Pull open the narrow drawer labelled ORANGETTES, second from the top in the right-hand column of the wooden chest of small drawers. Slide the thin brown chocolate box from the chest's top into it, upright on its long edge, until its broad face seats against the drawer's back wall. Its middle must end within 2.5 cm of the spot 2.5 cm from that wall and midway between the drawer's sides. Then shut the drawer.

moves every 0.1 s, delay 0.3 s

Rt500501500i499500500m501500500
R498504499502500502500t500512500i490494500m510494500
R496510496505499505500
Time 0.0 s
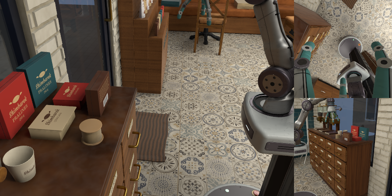C532 R547564506494600506600505501119t500431623i559534623m441534623e586532466

R494518491509497510500t500510499i491495499m509495499
R491526486513494514500t500506499i491495499m509495499
R488532483516488515500t500506500i490494500m510494500
R486536483517482514500t500505500i489494500m511494500
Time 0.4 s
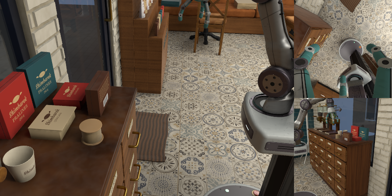C532 R546567505489599511599511502102t500442623i550529624m450529624e589531463

R485537483519476511500t500506500i489494500m511494500
R484536483520472508500t500507500i490494500m510494500
R485535484521468503500t500508500i490494500m510494500
R485534484523465499500t500509500i490494500m510494500
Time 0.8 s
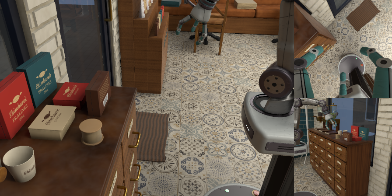C532 R540581499466590528593527527079t500450623i538522623m462522623e602526449

R485532485525463496500t500509500i490494500m510494500
R485531486527461493500t500512500i495497500m505497500
R485531486529459490500t500512500i496498500m504498500
R484530486530459489500t500506500
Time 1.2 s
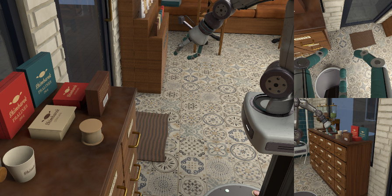C532 R534596492448578534567512573054t500460623i527515623m473515623e606525445

R484530487530460489500t500506498i488493496m512493496
R484530487529462489500t500504500i499500500m501500500
R484530487527465490500t500507498i493496497m507496497
R484530487525468491500t500501501i505503502m495503502
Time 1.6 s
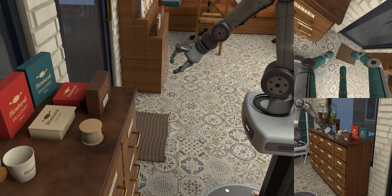C532 R527609487439572533513468594039t500471623i521512623m479512623e598526449

R485532486523471492500
R485534485521473493500
R485538484520474495500i502501500m498501500
R485542483519476496500
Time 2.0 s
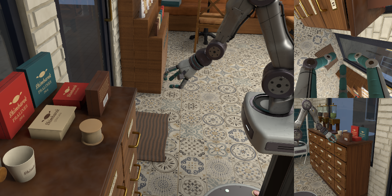C532 R520622481434569528463437568030t500476622i518510622m482510622e583531455

R486548481516478497500
R487554480514481499500
R488557480509486501500
R489558481504491503500
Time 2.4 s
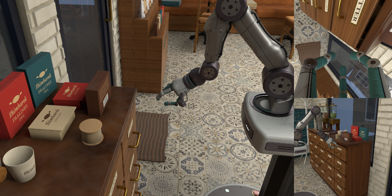C532 R514640474429567523439426529036t500475623i521512623m479512623e563542459

R490559482500495504500
R490559483498496503500
R489559483497497502500
R489559483497497502500
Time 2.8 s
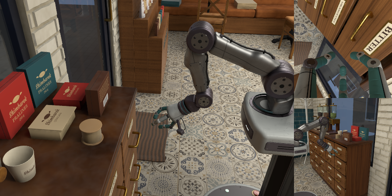C532 R508665466424563517437423508036t500475623i521512623m479512623e543569459

R489557483497497502500
R489554483497497501500
R491545485497498501500
R493533489498498500500
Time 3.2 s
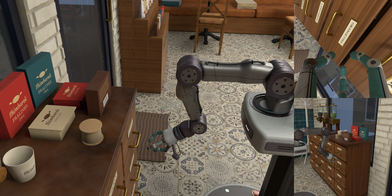C532 R503690459421561511440421507036t500475623i521512623m479512623e535597455

R496519493498499500500
hold
hold
hold
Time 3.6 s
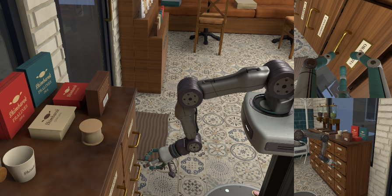C532 R499708453420560507440420507036t500475623i521512623m479512623e537616450

hold
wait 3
R493508501500500501500
R485516501500499502500
R481519500500499502500
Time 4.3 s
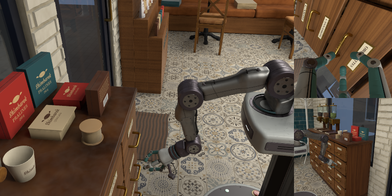C532 R499709452420560506440420508036t500475623i521512623m479512623e537618449

R480519500500499502500t500505500i496498500m504498500
R482516501
R487511501500500501500t500505500i496498500m504498500
R493505501t500505500i496498500m504498500
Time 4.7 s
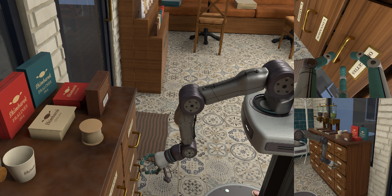C532 R493714452419559506442419508036t500475623i521512623m479512623e539624449

Rt500505500i496498500m504498500
Rt500505500i496498500m504498500
Rt500505500i496498500m504498500
Rt500505500i496498500m504498500
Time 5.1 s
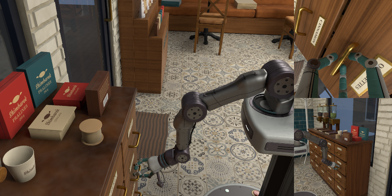C532 R487719452418557506443418507025t500481623i517510623m483510623e541630448

Rt500505500i496498500m504498500
Rt500502500i496498500m504498500
R501500500t500500499i496498500m504498500
R505500500500500499500t500499499i496497500m504497500
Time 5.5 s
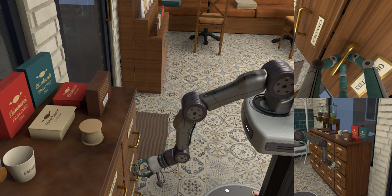C532 R487719452418557506443418507014t500487623i512507623m488507623e541630448

R512500499500500498500i495497500m505497500
R521500498499500497500i495497500m505497500
R531501496499500495500t500501500i496497498m504498498
R542502495499500493500t500512494i481489487m519489487
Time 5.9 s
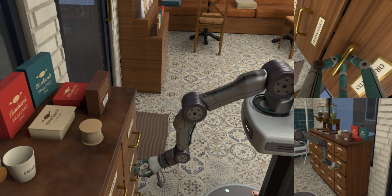C532 R488720452419558506443418507007t500488623i508505623m492505623e541630448

R548502494499500492500t500522487i470483474m530483474
R551502494499500491500t500527482i465480464m535480464
R551501494498500491500t500526482i469482468m531482468
R551499494498500491500t500524483i471483470m529483470
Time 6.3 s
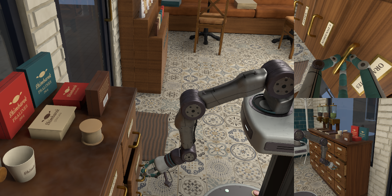C532 R497719451422562505438422508008t500489623i509505625m491505625e540627448

R551499494499500491500
R550499494499500492500
R550498494499500492500
R551498494498500491500
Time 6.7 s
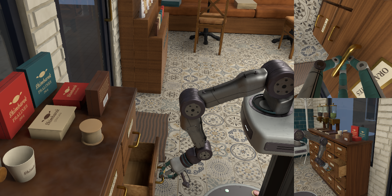C532 R517720448430571504429430510000t500492622i504502622m496502622e539626447

R550498495498500491500
R546498495499500492500
R540498496499499493500
R532498497499499495500
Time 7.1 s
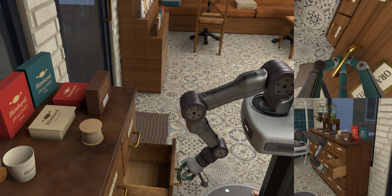C532 R536721445438579502422438511000t500492622i504502622m497502622e540628445

R524498498499500496500
R515497499
hold
hold
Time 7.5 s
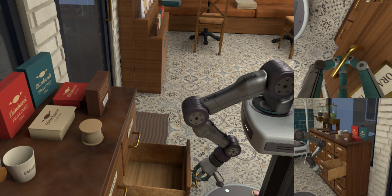C532 R550721444445584500417445511000t500493621i504502622m497502622e542632444

hold
R503498500t500520486i474485474m526485475
R501499500t500508494i487493489m512493489
R500499501t500494500i505503499m494503499
R501498501500500499500t500489502i512507501m487507501
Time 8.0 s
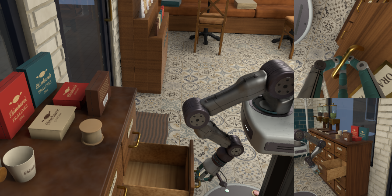C532 R553721443446584500416447511000t500493621i504502622m497502622e543633443

R504491500500500497500t500489502
R506484500499500495500i509505502m491505502
R506481500499500493500t500498501m496502501
R505480500499500493500i502501500
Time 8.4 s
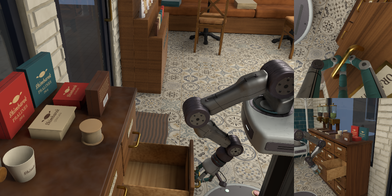C532 R553721443447585500416448511008t500487622i508505621m492505621e542632443

R504480500500500492500t500501500
R504481500500501491500
R502482500500501491500
R501481501500501491500
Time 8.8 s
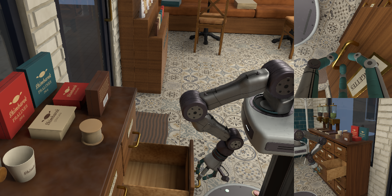C532 R555714443455589499411456512025t500481624i516509623m484509623e539624443

R500476501500500489500
R499471501500500488500
R496466501500501489500
R490463502500501491500
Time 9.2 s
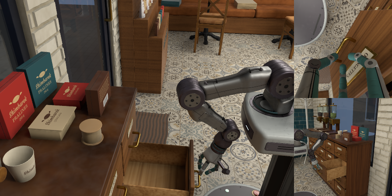C532 R556706443468595500406468513024t500481623i517510623m484509623e535611442

R477461504500500499500
R464460506500500507500t500494500i505503500m495503500
R459458508501500511500t500482500i515509500m485509500
R459457508501499513500t500471500i524514500m475514500
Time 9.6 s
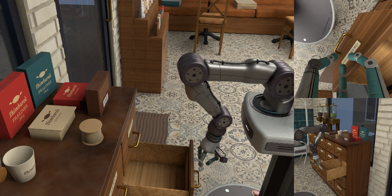C532 R555692443483599500402483513024t500481623i517510623m484509623e536586442

R460455507501499513500t500465500i531518500m469518500
R460454507501500513500t500470500i528516500m472516500
R460454508501500512500i520512499m480512499
R461454508501500511500t500491499
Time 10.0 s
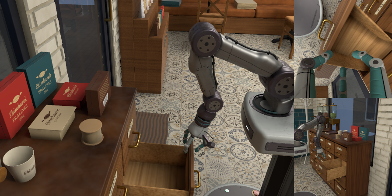C532 R538673445470595501405470512055t500464624i529517624m471517624e544563445

R461453507501500510500t500494499
R462453507501500509500t500496499
R461453507501501508500t500499500
R461454507500501507500t500501500
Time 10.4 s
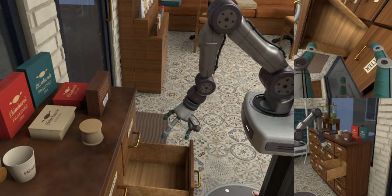C532 R520653448454589502412454512119t500434624i558534623m442534624e557546446

R460454507500501506500
R460454507500501505500
R459454507500501504500
R459455507500501503500
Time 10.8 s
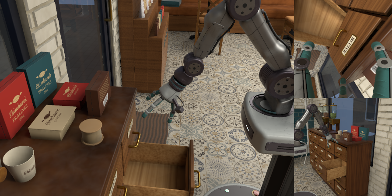C532 R503633450444583504418444512119t500431623i559534623m441534623e567538446

R457457508500501503500
R455459508
R454463508
R457467507500500500500
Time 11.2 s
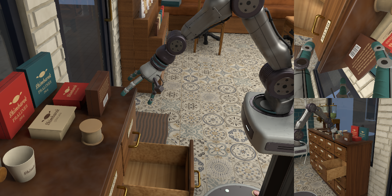C532 R485613453440580505421440513119t500432623i559534623m441534623e568537447

R466474506
R476482505500500500500
R488490503
hold
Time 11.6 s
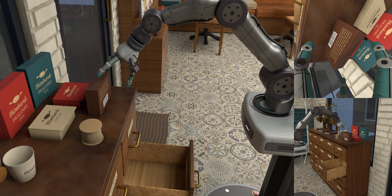C532 R466597456440580505421440513119t500432623i559534623m441534623e557546448

hold
R501498502
hold
hold
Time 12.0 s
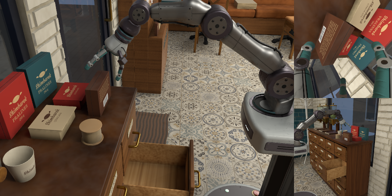C532 R460593456441580505421440513119t500432623i559534623m441534623e551553449

hold
hold
hold
R502499501
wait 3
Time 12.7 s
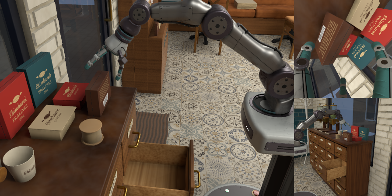C532 R460592457440580505421440513119t500432623i559534623m441534623e551553449

R495508503
R489518504
R484526505501499500500
R483529506
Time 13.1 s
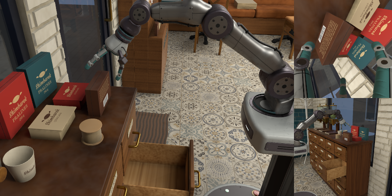C532 R460592457440580505421440513119t500432623i559534623m441534623e551553449

R487527505500500499500
R494524503500500498500t500504500i495497500m505497500
R500520502500500497500t500512500i490494500m510494500
R503517501500500497500t500512500i490494500m510494500
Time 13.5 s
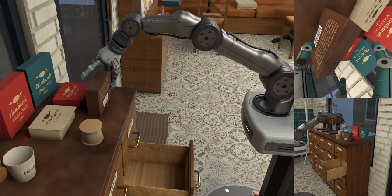C532 R453604458441580506421440512119t500432623i559534623m441534623e544563450

R503509501t500509500i491495500m509495500
R502503501t500506500i491495500m509495500
R501500501500500500500t500505500i490494500m509495500
Rt500505500i490494500m510494500
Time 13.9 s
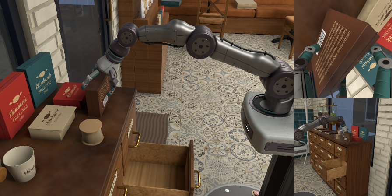C532 R452613459444583506418444512100t500444623i549528623m451528624e541569450

Rt500506500i490494500m498501500
Rt500494500i490494500
Rt500499500i498499500m504497500
Rt500509500i492495499m515491499
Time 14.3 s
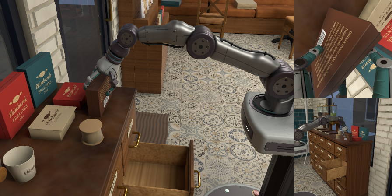C532 R452613459444583506418444512082t500449623i540523623m460523623e541570450

Rt500517499i484491496m523487496
Rt500518499i481489495m520488496
R501499501t500522498i481488494m517490496
Rt500523497i486492496m514492496
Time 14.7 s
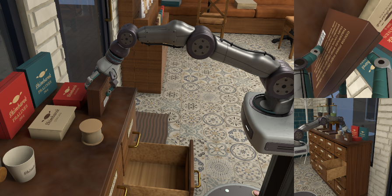C532 R452613459444583506418444512074t500449623i533519623m465520623e541570450

Rt500522496i487493496m513492495
Rt500522496i488493496
hold
hold
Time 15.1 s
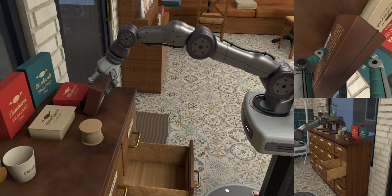C532 R452613459444583506418444512046t500456623i519511620m480511620e541570450

hold
R502498501
R504495501
R506491500
R508486500
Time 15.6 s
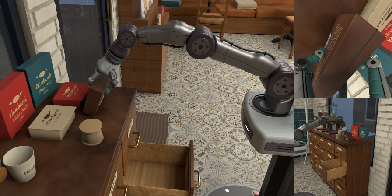C532 R452613459444583506418444512043t500456623i517510620m482510620e541570450

R509484500
R507488500
hold
hold
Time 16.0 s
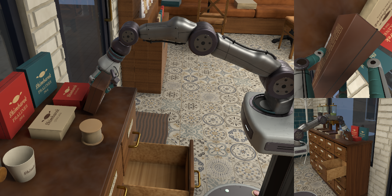C532 R454610458444583506418444512043t500456623i517510620m482510620e543566450

hold
R513496502
R526493502
R541492499
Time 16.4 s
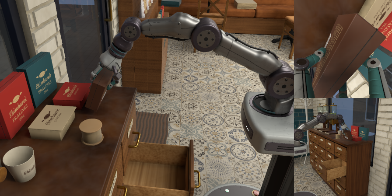C532 R455607458444583506418444512043t500456623i517510620m482510620e544563450

R551495495500500499500
R558500493499500496500
R559507492499500493500
R554519491499500489500
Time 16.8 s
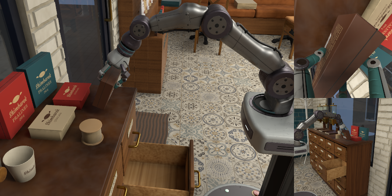C532 R464605458443582506419443512043t500456623i517510620m482510620e553550449

R547532491498500486500
R533545492498500487500
R520554493499500489500
R512558495499499492500
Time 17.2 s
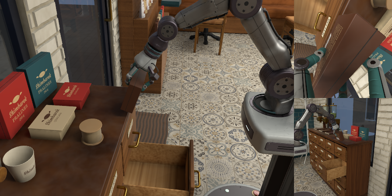C532 R488609454450587505414450512043t500456623i517510620m482510620e569537447

R508559497499500495500
R507559498
R506559499500500499500
R505558500
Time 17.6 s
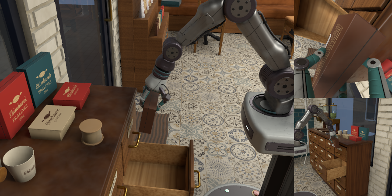C532 R498631451464593503408464513043t500456623i517510620m482510620e563541447

R504558500
R503559500
R501559500
R497558501500500499500
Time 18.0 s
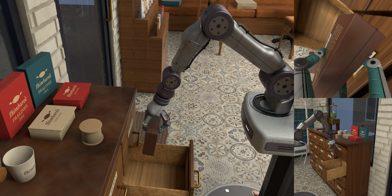C532 R500657450466594502407466513043t500456623i517510620m482510620e549555447

R493557502500500497500
R489552502500500496500
R486544503500500495500
R487531503
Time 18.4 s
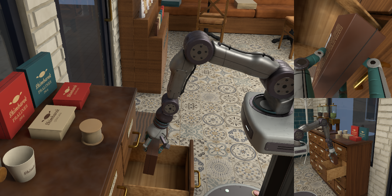C532 R500684450467594502407467513043t500456623i517510620m482510620e538576448

R489518502
R494507501
hold
hold
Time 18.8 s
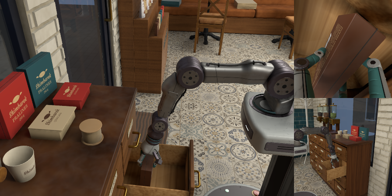C532 R494703451473596502405473513043t500456623i517510620m482510620e535597448

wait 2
R500499501
hold
R500499500
hold
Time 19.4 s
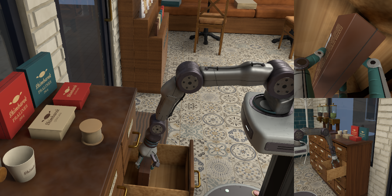C532 R493706451473596502405473513043t500456623i517510620m482510620e535600448

hold
hold
R501501501
R501507501e500508501
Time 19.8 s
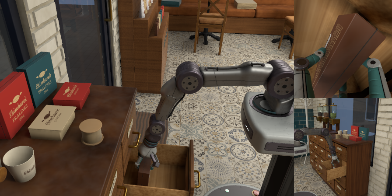C532 R492706451473596502405473513043t500456623i517510620m482510620e535600448

R501515501e500516500
R501520501e500521500
R501519501e500520500
R501513500e499513500
hold
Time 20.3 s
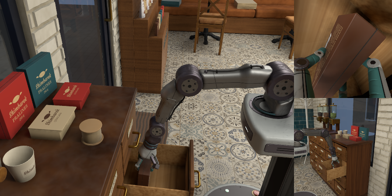C532 R492710451473596502405472513043t500456623i517510620m482510620e535604448

hold
hold
hold
R500499501
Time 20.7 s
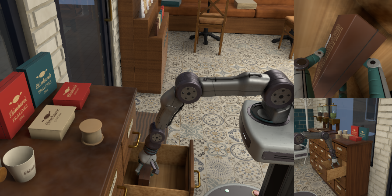C532 R493715451473596502405473513043t500456623i517510620m482510620e535610448

R499499501t500518498i495497499m505497499
Rt500506500i510506503m490506503
R501497501t500495500i524514503m477513503
R502487501t500492500i527515502m474515502
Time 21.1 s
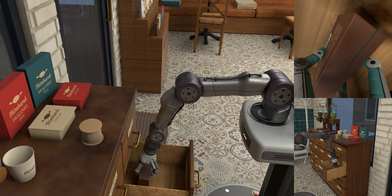C532 R492715451473596502405473513043t500456623i517510620m482510620e535610448

R503477501t500491500i522513500m477513500
R505470500t500495500i510506499m489506499
R509468500t500509500i494497500m506496500
R522477498500500501500t500516500i490494500m510494500
